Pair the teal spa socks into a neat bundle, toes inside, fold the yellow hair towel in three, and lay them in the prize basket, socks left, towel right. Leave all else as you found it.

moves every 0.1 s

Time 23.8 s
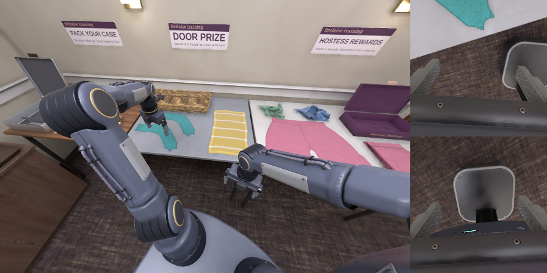C548 R536645304500600500587500451110e568538251 L438630375500600500587500451110e441543302

R500499499 L500499499
B502502502
B506508506
R500500499 B511517511
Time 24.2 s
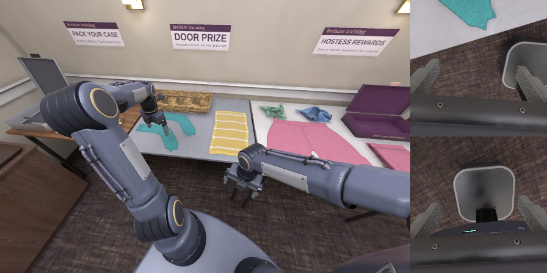C548 R536645305500600500587500451110e567538252 L438630376500600500587500451110e441543303

B517526517
B523534523
B528541529
L500500500 B531546533
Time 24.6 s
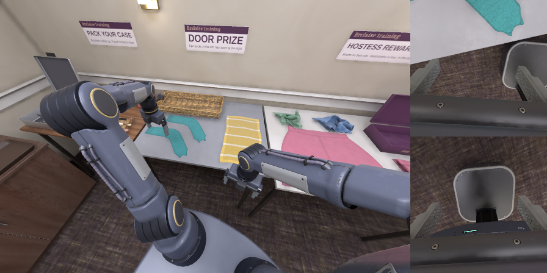C548 R536645304500600500587500451110e569538248 L438630375500600500587500451110e443543301

B534552536
B536555538
B537557540
B539560542
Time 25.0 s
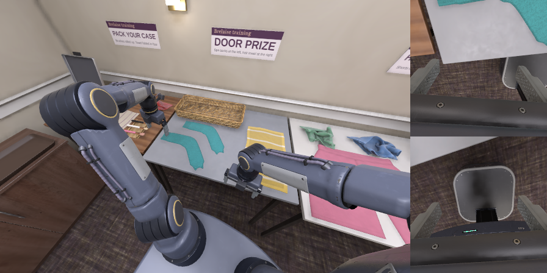C548 R536645304500600500587500451110e567538251 L438630375500600500587500451110e441543303

B538559540
B538558539
B534552536
B532549534
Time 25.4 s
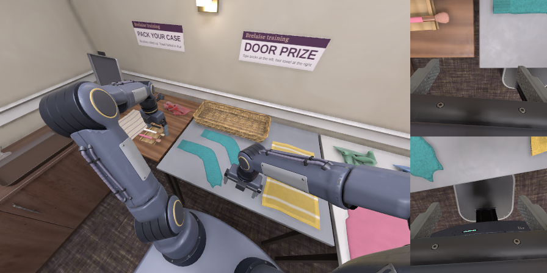C548 R536645304500600500587500451110e569538247 L438630375500600500587500451110e443543300

B529544531
B525537526
B521530522
B515522516
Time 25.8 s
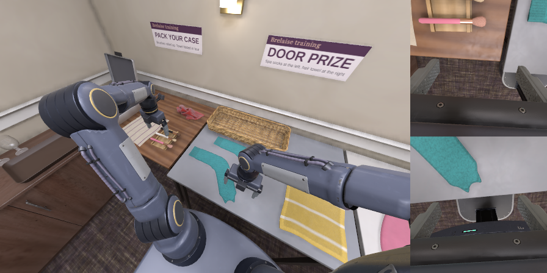C548 R536645304500600500587500451110e568538250 L439631375500600500587500451110e442543301

B509514510
hold
hold
hold
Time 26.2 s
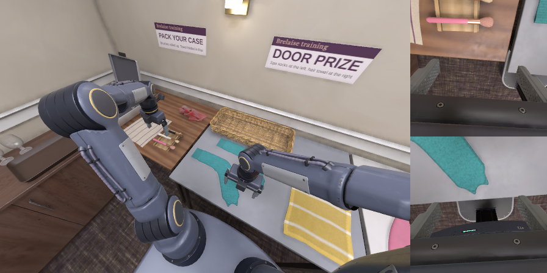C548 R536645304500600500587500451110e568538251 L439630375500600500587500451110e441542302

hold
hold
hold
hold
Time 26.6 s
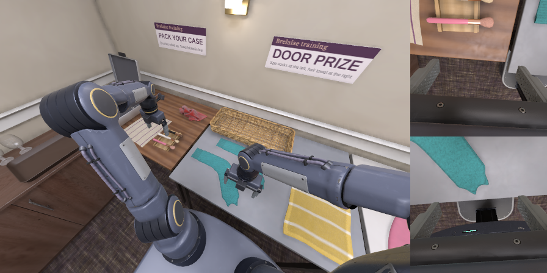C548 R536645304500600500587500451110e568538251 L439630375500600500587500451110e441543302

R501500499500501500460 L503500499500500500460
R505503501500504500460 L513504502500500500460
R511506504501508500460 L525509505500500500460
R517509507501512500500 L539515508
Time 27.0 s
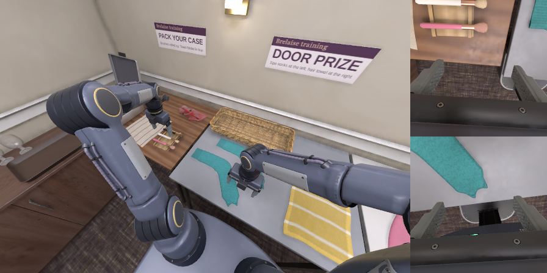C548 R539647306500600500583500444090e568539252 L445633377500600499587500452090e442543304

R520511508501516501460 L549519510500501499460
R520512509501517501460 L552520511500501499460
R521512510501517500466 L551520511500500499467
R521512510501517500500 L552520511500500499500
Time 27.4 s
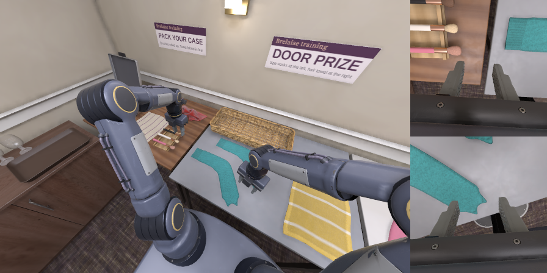C548 R547652310499600501567501426049e569540255 L467642382501600499587498451036e446547314

R521512510501517501500 L553520512
R521512509501517501500 L551520512500500499500
R522512509502517500500 L552521511500501499500
R521512509501517500500 L552520511500501499500
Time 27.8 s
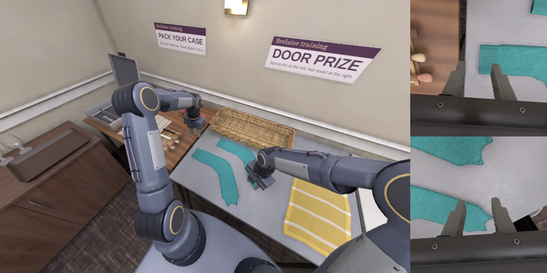C548 R556658314499600503546503411036e570542259 L489652387502600498587497450036e455554326

R520512509501517500500 L551519511
R521512509501517500500 L552520511500500499500
R521512509501517500500 L552521511500500498500
R521512509501516501500 L551520511
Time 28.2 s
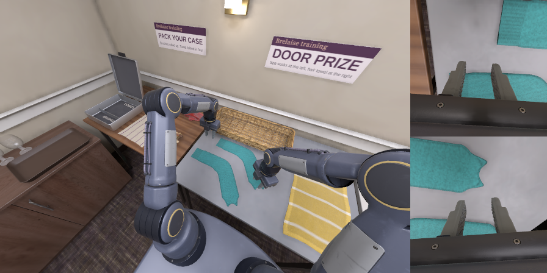C548 R564663318499600504526504403036e570545264 L508659392503600498587496450036e467563336

R520511509502516500500 L548519511
R516509507501513500500 L541516509500501499500
R511506505501509500500 L529511506
R506503502501505500500 L515505502
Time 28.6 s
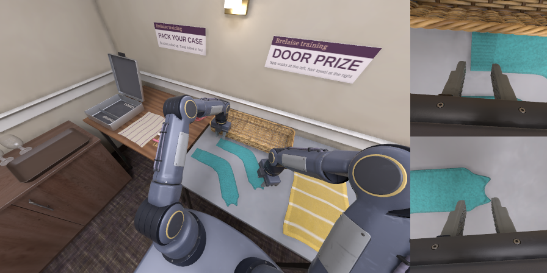C548 R571667322500600505506505400036e571548268 L526667396504600497586495450036e479572342

hold
hold
R500500499500500500500
R500500499
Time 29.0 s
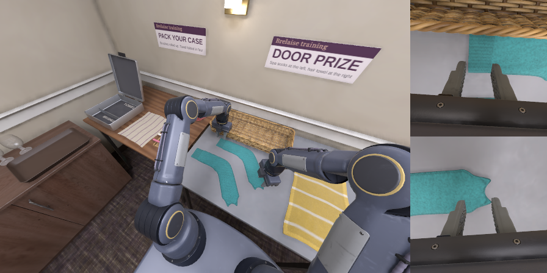C548 R571667322500600505505505400036e571548268 L526667396505600497586495450036e480573342

hold
hold
R499498498 L500498499
hold
hold
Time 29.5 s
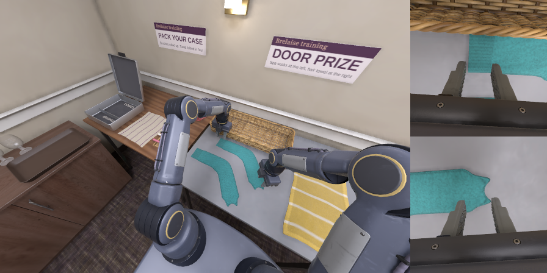C548 R571667322500600505505505400036e571548268 L526667396505600497586495450036e480573342

hold
R500501499 L500500499
R500509499 L500508499
R500517500 L500517499
R500522500 L500523499
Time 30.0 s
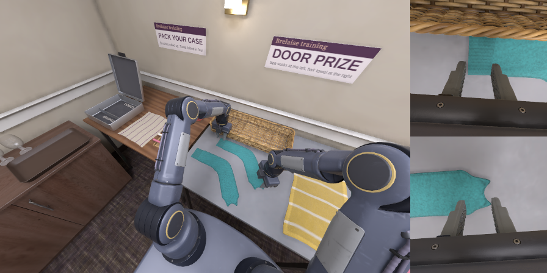C548 R571669322500600505505505400036e571550271 L526669396505600497586495450036e481575343

R500523500 L500524499
R500522499 L500522499
R500519499 L500520499
R500511499 L500512500
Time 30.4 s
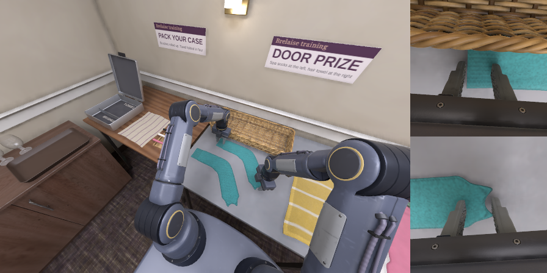C548 R571680322500600505505505400036e571555277 L526680396505600497586495449036e482579345

R500505499 L500506499
R500503499 L500504499
L500503499
R500502499
L500502499
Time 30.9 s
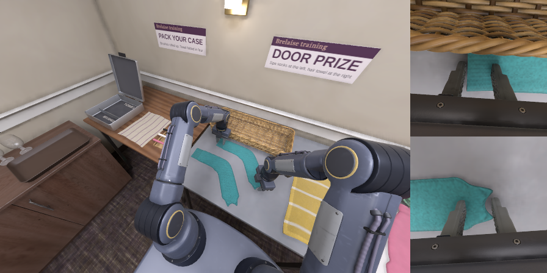C548 R571681322500600505505505400036e571555278 L527681397504600498586495450036e483580346

hold
R500501499
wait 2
R500502503 L502501498
R500502507500500500464 L504501496500500499490
R500502510 L506501495500500499490
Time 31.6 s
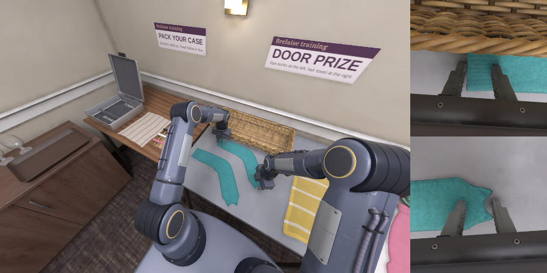C548 R571681323500600505505505400036e571556279 L527681396504600498586495450036e483580346

R500501508 L508501494499500500490
R500501506 L507501495499500500490
R500501503 L504501496500500500490
L502501497500500500490
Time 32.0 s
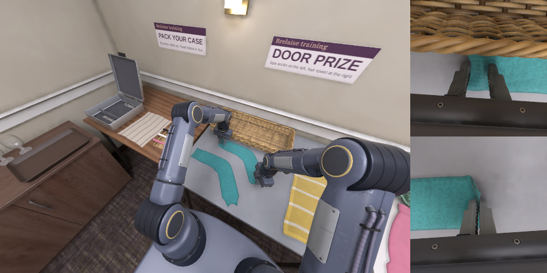C548 R571681326500600506505506400002e571557279 L529681395505600497586495450026e484580345

L502501497500501500490
L501501498500501500490
L500501498500500500492
L500501498500500500492
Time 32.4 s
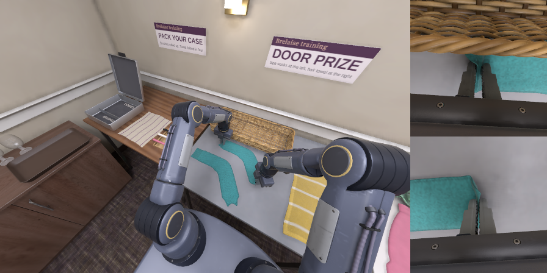C548 R571681327500600506505506400002e571557279 L530681395505600497586494450007e484580346

hold
L499501499500500500495
hold
hold
L499502499500500501500
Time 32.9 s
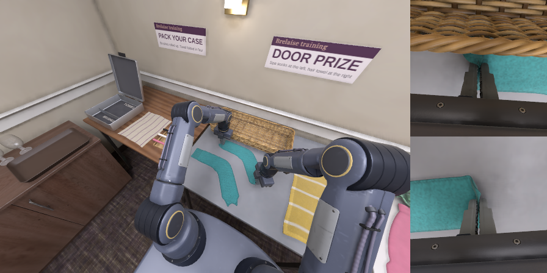C548 R571681327500600506505506400002e571557279 L530681395506600497586494450004e484580346

hold
hold
hold
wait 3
R498489498 L497489498
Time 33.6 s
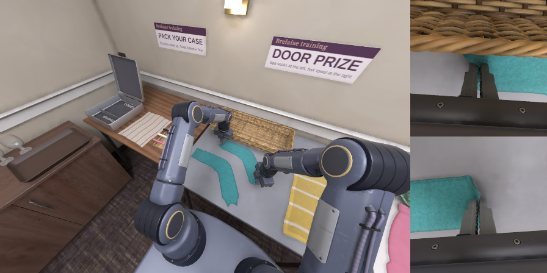C548 R571680326500600505505505400002e571557279 L530680395505600497586494450004e484580346

R496475497 L495474497
R490459494 L490458494
R484452490 L483451490
R476452487500499500500 L474451486500499500500
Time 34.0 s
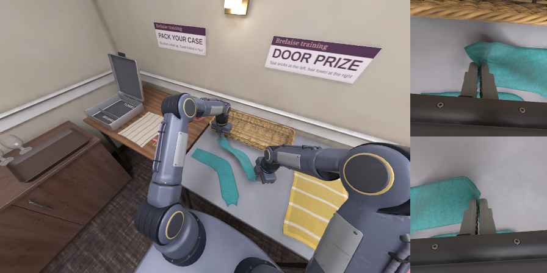C548 R566663324500600506505506400002e568548269 L524663392505600498586494450004e479569340

R470460484500498500500 L468460482500498500500
R463471482500498500500 L460471479500497500500
R459485479499498500500 L456484477
R458502479 L454502477
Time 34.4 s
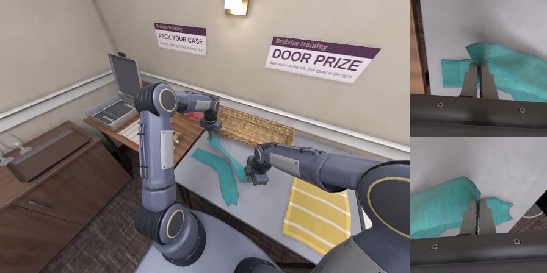C548 R550653316500600505508505400002e562541258 L507653384505600498588494452004e466556330

R460517479 L457517478
R467529482 L465529481
R476535485 L475535484
R484536488 L484536488
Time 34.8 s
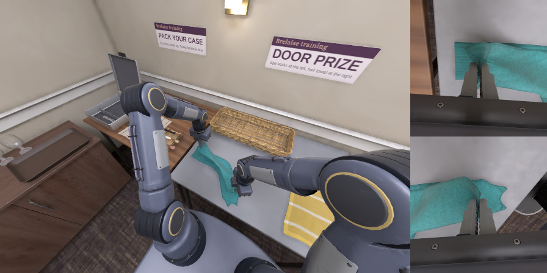C548 R538666310500600505508505400002e553543262 L494666376505600497588494452004e459555328

R488535490 L488534490
R491528492 L491527492
R493522493501500500540 L493522493500499500540
R496512496501500500540 L496512497500499500540
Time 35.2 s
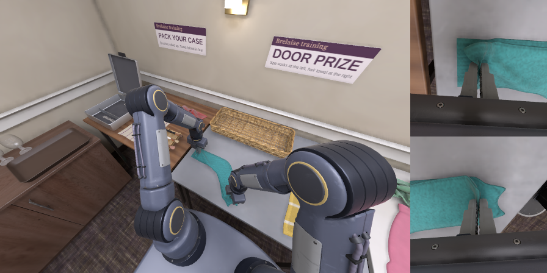C548 R534676307500600505508505400002e546548270 L490676374505600497588494453004e459559332

R499504498500500500540 L499504498500500500540
R500499499500500501540 L501499499500501500540
R500499499500500501538 L501498499500500501539
hold
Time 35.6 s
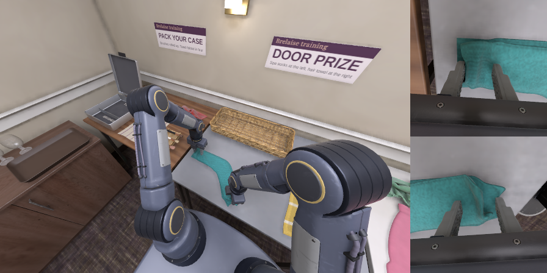C548 R533678307499600505508505400054e546548271 L490678374505600497588495453044e459559333

L500499499
hold
hold
hold
R500506496501500500500 L495506500500500498500
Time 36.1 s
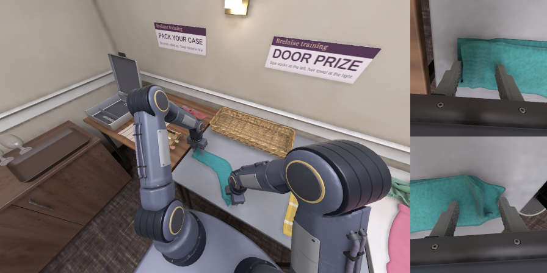C548 R533678307499600505508505400056e546549271 L490678374504600497588495453048e459559333

R499511492502500500500 L491511501499500497500
R499509493 L492509501
R499503498
R500502503501500500500 L502503497
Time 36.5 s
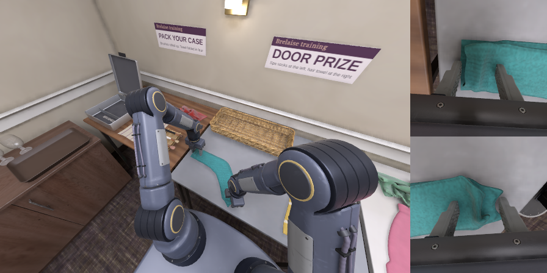C548 R533680305499600507508507401056e544550273 L488680375507600496588492453048e457561334

R499502507501500500460 L505503496499500500460
R499502510501500500460 L508503494499500499460
R499502510500499500460 L509503494499500499460
R499502509 L508503493
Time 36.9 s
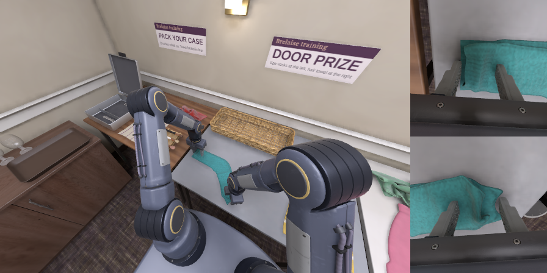C548 R533680308500600507508507401056e544551274 L489680374507600496588492453048e458561334

R500502507501500501460 L507502494500500500460
R500501505501500501490 L505502495500500500490
R500501502500500500475 L504502496499500499493
hold
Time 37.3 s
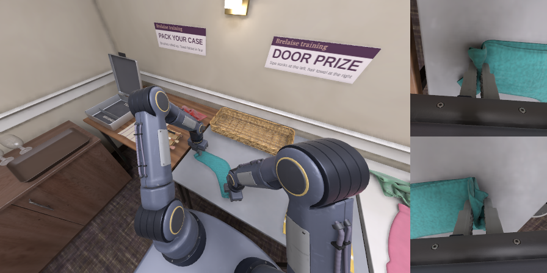C548 R532680311499600507508507401014e544551275 L492680372508600496588492453005e459561334

L501502498500500500500
R501501500 L500502498500500501494
hold
L500502498500500500500
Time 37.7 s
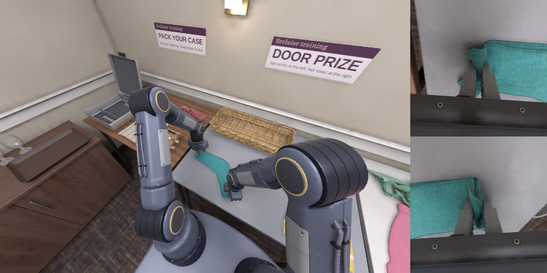C548 R532680312499600508508508401013e544551275 L492680372507600496588492453007e459561334

hold
hold
R499491502500499501500e510496497 L500500498497500494500
R497479506501497502500 L500499498493500489500
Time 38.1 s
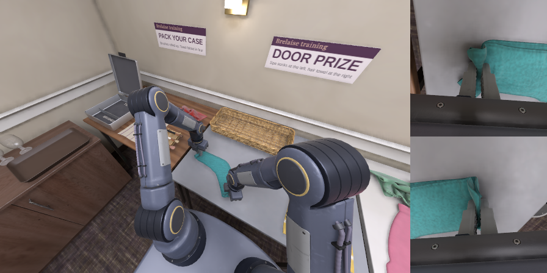C548 R532679312499600507509507401005e545551274 L492680372511599494587488453006e457561334

R494470514502494502500 L499497499492500487500
R491466520503491502500 L500496499493500487500
R489467526504488501500 L500497499496500491500
R486469533506485501500
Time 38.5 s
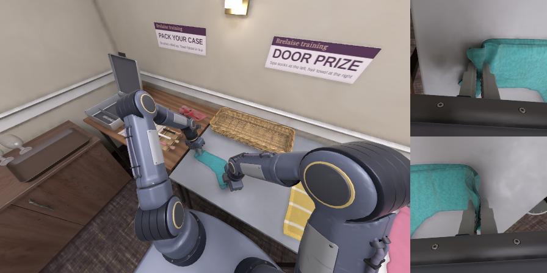C548 R529666320495599511521512403005e551546268 L492679372527595485584469455006e447566335

R485477536507484500500
R484486537507484500500
R484498535507484499500
R486508533507484499500
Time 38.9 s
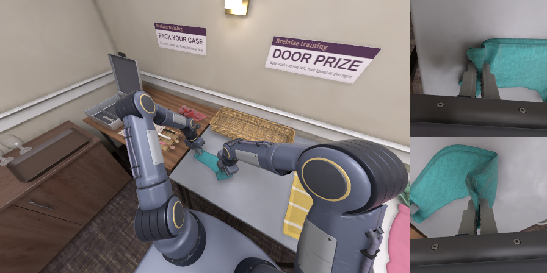C548 R523659334492598518540519410005e552549273 L492679372528595485584469455006e447566335

R486515532507485499500
R486520531507488500500
R488522526505493500500
R491521521504497501500
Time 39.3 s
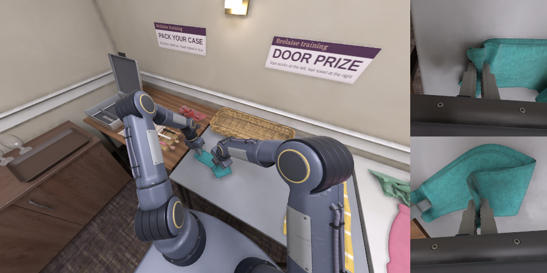C548 R516668349489596525557527422005e549558282 L492679372528595485584469455006e447566335

R494518515503499501500
R495516511503499501529 L501499498
R497510506
hold
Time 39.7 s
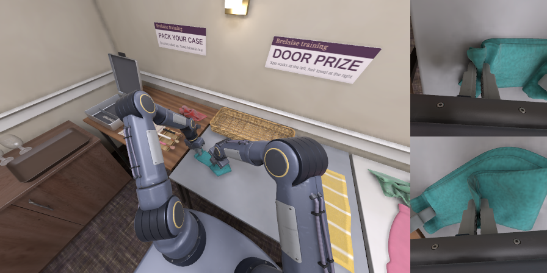C548 R514674354488595528558530424005e547564287 L492679371528595485584469455006e447566335

hold
R501499498
hold
hold
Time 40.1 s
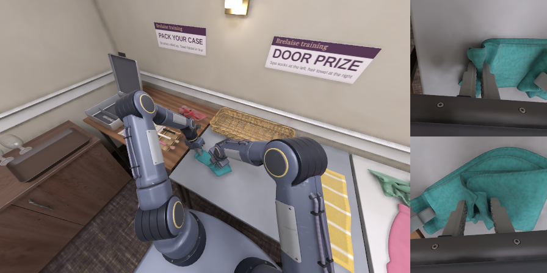C548 R514675354488595528558530424034e547564287 L492679371528595485584469455006e447566335

hold
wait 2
R503490495
R508480489 L501497499500500501500
R514473480499498500500 L504488496501502504500
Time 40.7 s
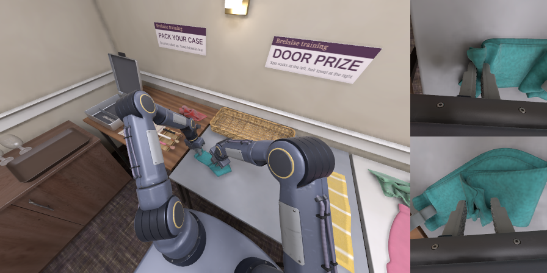C548 R516671352488595529558530424034e548560284 L492679371527595485584469455006e447565335

R520473471497496500500 L508478492503504508500
R527475463495492499500 L514471488506506512500
R531480458494489499510e540482477 L517469485508508513500e522474480
R534489456494487498500 L520471483509509512500
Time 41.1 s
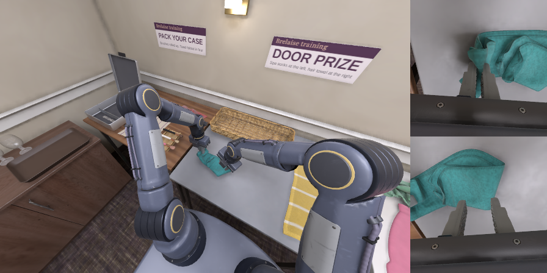C548 R526661339486597522566526429034e561551275 L497669368512599491583485446006e455556329

R536496454495486498500 L522474481510510512500
R535500455495485497500 L523481480510510511500
R537500455496484496500 L523486479509511511500
R537500456496482496500 L523494479508511511500
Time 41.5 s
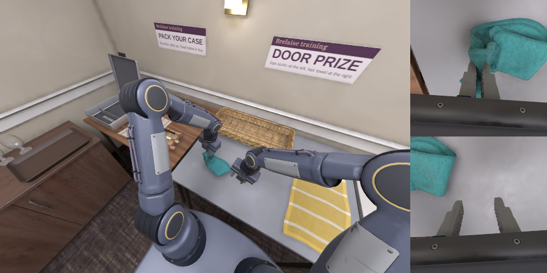C548 R541660320487598512581518444044e574546264 L506660360495600504575507434006e464548321

R536500458496481496500 L523501479508511511500
R536500460497481496500 L524508479507512512500
R534500461498482496500 L524512480506511512500
R533500463498481496500 L523515480506508511500
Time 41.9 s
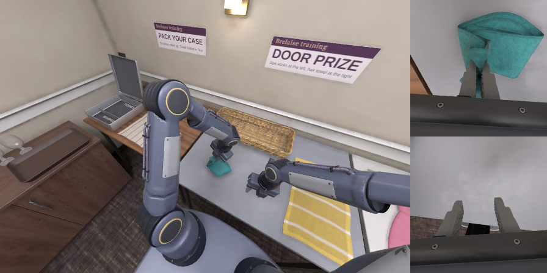C548 R556660303489599505594512467044e584543252 L516663351480596517560526424006e479549320

R533499464498480496500 L521517481507504509500
R532499467499481496500 L515517486506501507500
R530500468499481496500 L511516490504501505524
R530500469499481495500 L506510494502500503500
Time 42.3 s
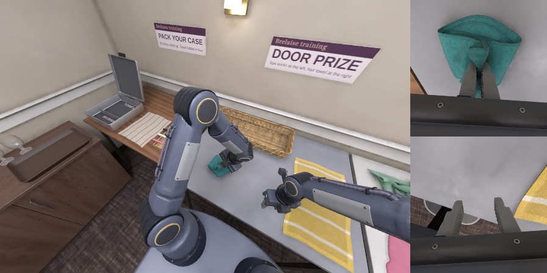C548 R569660289494600501600506495044e589542240 L523670345470592525553538425006e495553319

R529499471499481495500
R525499474500483496500 L499500499
R519499479500487497500
R511500488500492498500
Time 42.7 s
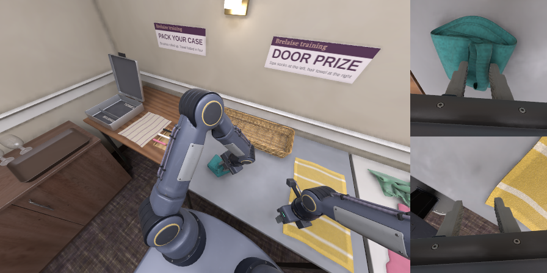C548 R580660278499600500598501519044e589540230 L524671345469591526553540425030e497554319

hold
hold
R499499500
hold
hold
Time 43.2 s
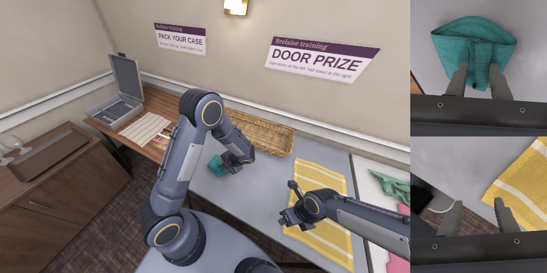C548 R581660277500600500598500522044e589540229 L524671345469591526553539425030e497554319

hold
R500501497500493500500 L505497492
R501502495500486500500 L511493485
R501503493500482500500 L512482482
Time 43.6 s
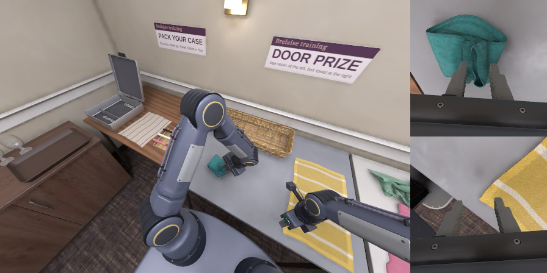C548 R582661276500600500594500534044e590540229 L527669341469591526553539425030e498553317

R501504493500481501500 L511473483500501500514
R501504494499482501500 L512473478499503499500
R501503494499481500500 L515478472497505499500
R501503494500481500500 L513488468495510499500
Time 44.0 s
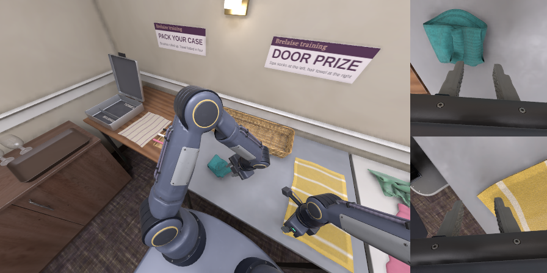C548 R582662274499600499583501556044e591541229 L532660333471592526550538422041e495548312

R501503493500481500500 L510497467494515498500
R500504493500481500500 L507501468493517497500e494498500
R500503494500482500500 L506502471493517497500
R501503494500481500500 L504503472492517498500
